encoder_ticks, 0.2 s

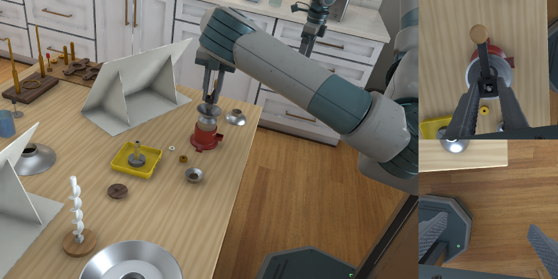R joints -19 126 19 131 115 -66 48, 419 -369 258, 0 0 -100, 0 -100 0, 128. L joints 108 9 -111 85 -71 74 -7, 625 -23 184, 0 0 -100, -98 -21 0, 28. Torso joints 651. Base. Camera 218 970 791, 29 -76 -59, -88 -45 14
1837,3483,2262,3541,3355,1300,2591,128,3271,2151,789,3017,1244,2895,1964,28,651,0,0,2048

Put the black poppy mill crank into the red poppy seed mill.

1837,3483,2262,3541,3355,1300,2591,128,3269,2150,786,3023,1241,2891,1975,17,651,0,0,2048
